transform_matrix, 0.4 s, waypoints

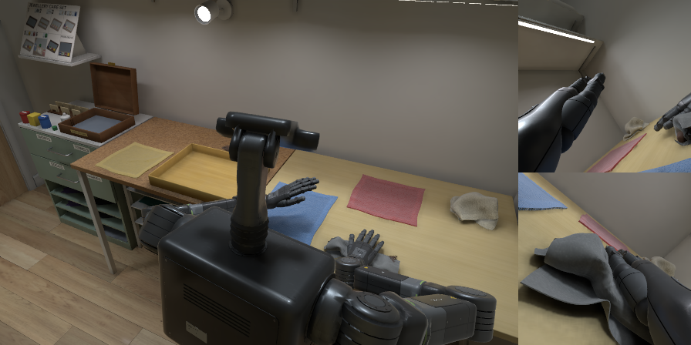R 550 -84 712, 47 1 -88, 88 1 47, 30, tips 55 104 74, 27 144 97, 4 154 102, -18 145 97, -40 123 85. L 568 126 835, 44 -78 -44, -20 39 -90, 30, tips 56 -104 74, 27 -144 97, 4 -154 102, -17 -145 97, -40 -122 86. Base. Camera -337 -272 1602, 71 46 -54, 54 -84 -1
right matrix: -0.015 0.884 0.467 0.550 1.000 0.013 0.008 -0.084 0.001 0.467 -0.884 0.712; gripper: 0.030; thumb: 0.055 0.104 0.074; index: 0.027 0.144 0.097; middle: 0.004 0.154 0.102; ring: -0.018 0.145 0.097; little: -0.040 0.123 0.085
left matrix: -0.873 -0.202 0.443 0.568 -0.487 0.387 -0.783 0.126 -0.013 -0.900 -0.436 0.835; gripper: 0.030; thumb: 0.056 -0.104 0.074; index: 0.027 -0.144 0.097; middle: 0.004 -0.154 0.102; ring: -0.017 -0.145 0.097; little: -0.040 -0.122 0.086
base: 0.000 0.000 0.000

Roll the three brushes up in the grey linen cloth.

right matrix: -0.015 0.884 0.468 0.549 1.000 0.015 0.004 -0.084 -0.004 0.468 -0.884 0.714; thumb: 0.054 0.104 0.074; ring: -0.018 0.144 0.097; little: -0.040 0.124 0.084
left matrix: -0.873 -0.202 0.443 0.568 -0.487 0.389 -0.782 0.127 -0.014 -0.899 -0.438 0.835; index: 0.027 -0.144 0.096
